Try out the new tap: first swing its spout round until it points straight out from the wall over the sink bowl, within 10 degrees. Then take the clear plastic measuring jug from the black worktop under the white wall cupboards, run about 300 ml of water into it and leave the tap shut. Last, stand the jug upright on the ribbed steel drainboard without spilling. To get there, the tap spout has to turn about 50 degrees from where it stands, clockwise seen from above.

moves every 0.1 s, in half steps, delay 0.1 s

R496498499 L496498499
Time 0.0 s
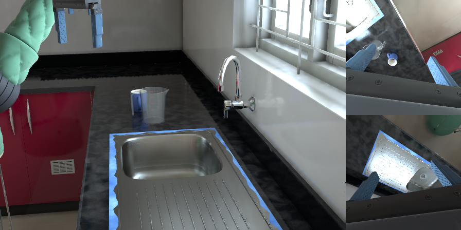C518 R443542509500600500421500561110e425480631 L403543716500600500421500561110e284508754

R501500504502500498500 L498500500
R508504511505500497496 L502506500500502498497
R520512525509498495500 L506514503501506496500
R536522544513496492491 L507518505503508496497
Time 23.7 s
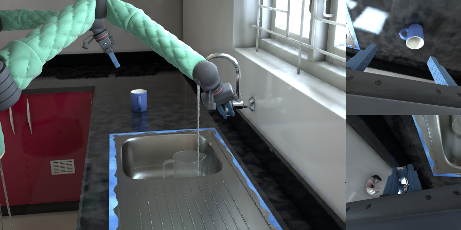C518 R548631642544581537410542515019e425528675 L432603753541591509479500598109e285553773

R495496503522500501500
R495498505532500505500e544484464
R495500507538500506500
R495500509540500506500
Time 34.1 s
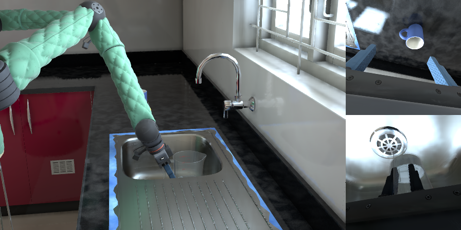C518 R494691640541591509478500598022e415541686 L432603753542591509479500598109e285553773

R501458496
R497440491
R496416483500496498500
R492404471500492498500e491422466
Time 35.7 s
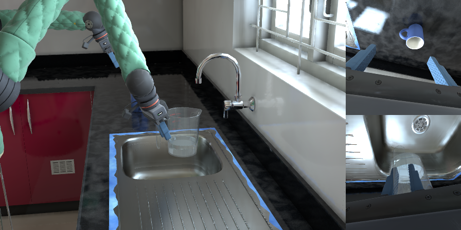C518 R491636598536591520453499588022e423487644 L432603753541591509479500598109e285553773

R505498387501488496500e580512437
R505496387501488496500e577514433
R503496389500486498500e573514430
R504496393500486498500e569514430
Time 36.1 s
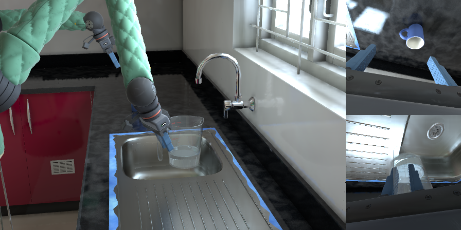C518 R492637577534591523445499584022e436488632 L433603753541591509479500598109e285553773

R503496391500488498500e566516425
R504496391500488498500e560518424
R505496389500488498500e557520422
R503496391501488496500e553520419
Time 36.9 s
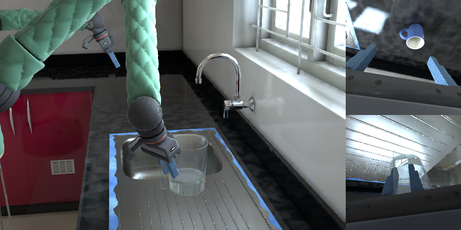C518 R495638528528591530429499570022e463495592 L432603752541591509479500598109e285553773

R498524457500496498500e528528460
R497532479500498498500e527528472
R497530495e519524481
R498518500
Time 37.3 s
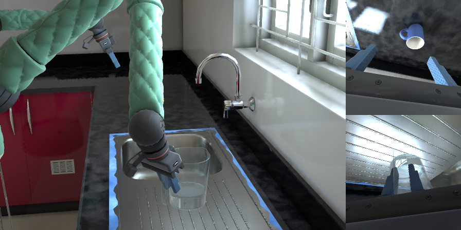C518 R495644520527591531427499568022e468500585 L433603753541591509479500598109e285553773

R496512499
R496506499
R498502500
R498500500
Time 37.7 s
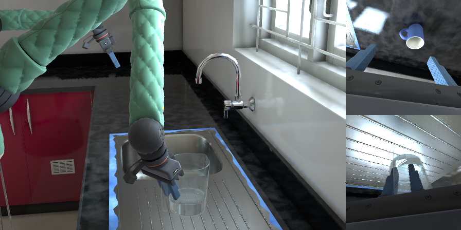C518 R495647520528591531427499568022e469501583 L432603753541591509479500598109e285553773

hold
hold
R498494500500500500500
hold
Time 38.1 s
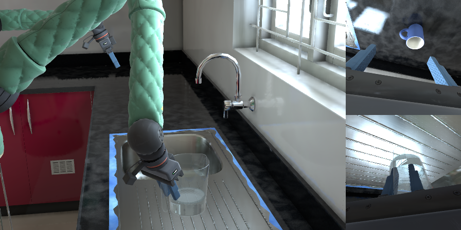C518 R495647520529590531427500568022e469501582 L432603753541591509479500598109e285553773

hold
hold
R496494499
hold
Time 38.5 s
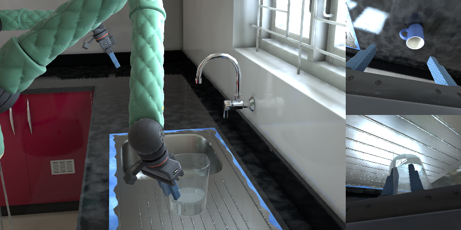C518 R495647520529591531427500568022e469501583 L433603753541591509479500598109e285553773

hold
hold
hold
R498496500500500500534
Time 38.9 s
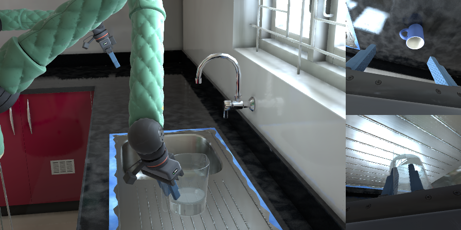C518 R495647520528591531427500568022e469501583 L433603753541591509479500598109e285553773

hold
hold
hold
hold
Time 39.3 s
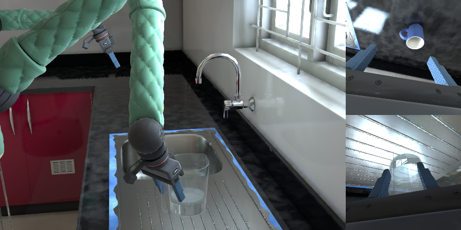C518 R495647520528591531427500568056e469501583 L432603753541591509479500598109e285553773

hold
R494494497500500500503
R493488495
R489472490500500500513
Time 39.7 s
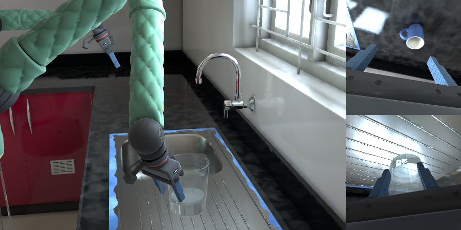C518 R495647520528591531427500568056e469501583 L433603753541591509479500598109e285553773

R482452485
R475430478500500500514
R470414471
R469402467500500498514
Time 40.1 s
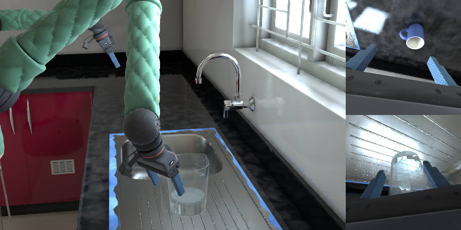C518 R492638517528591531427500568083e465497585 L433603753541591509479500598109e285553773

R467402467e462462521
R470410469500500500510e465466519
R474420472
R481440479500500500503
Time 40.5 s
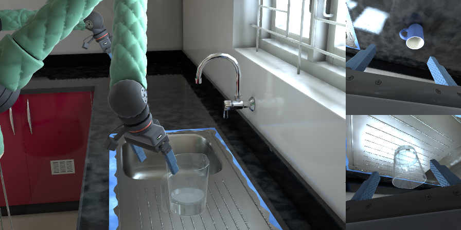C518 R486619510529591531427500568107e457488588 L432603753541591509479500598109e285553773

R486460486
R493478493
hold
R496496499
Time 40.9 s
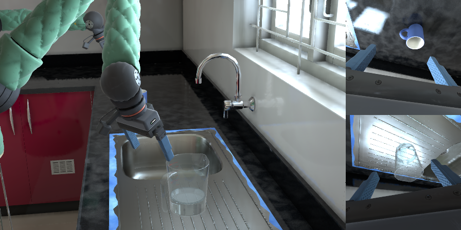C518 R483610507529591531427500568110e454485589 L433603753541591509479500598109e285553773

hold
hold
hold
hold
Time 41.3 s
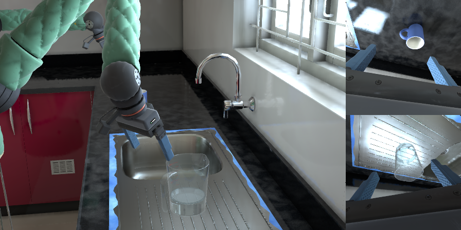C518 R483609507529591531427500568110e454485589 L433603753541591509479500598109e285553773

R496496501
hold
hold
R496496499
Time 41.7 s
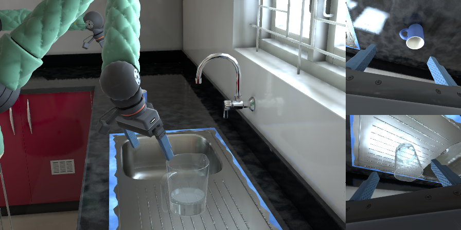C518 R483609507529591531427500568110e454485590 L433603753541591509479500598109e285553773

hold
hold
hold
hold
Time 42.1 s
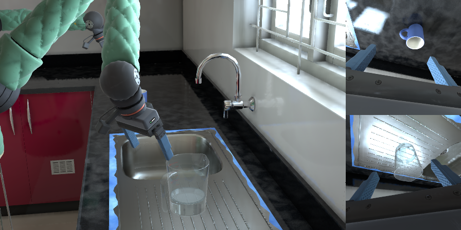C518 R483609507529591531427500568110e454485590 L432603753541591509479500598109e285553773

hold
hold
hold
hold
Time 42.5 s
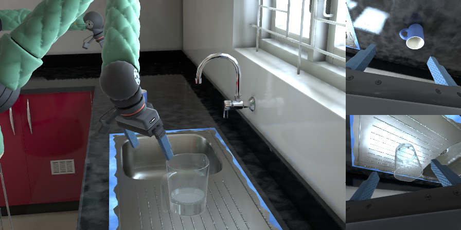C518 R483609507529591531427500568110e454485590 L433603753541591509479500598109e285553773

hold
hold
hold
hold
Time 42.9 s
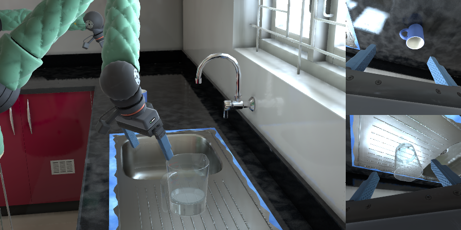C518 R483609507529591531427500568110e454485590 L433603753541591509479500598109e285553773

hold
hold
hold
hold
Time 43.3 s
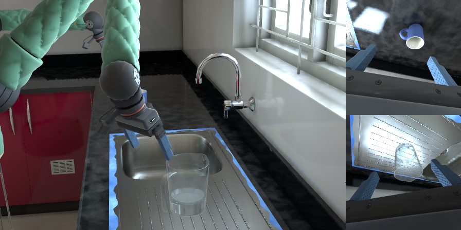C518 R483609507529591531427500568110e454485590 L433603753541591509479500598109e285553773

done
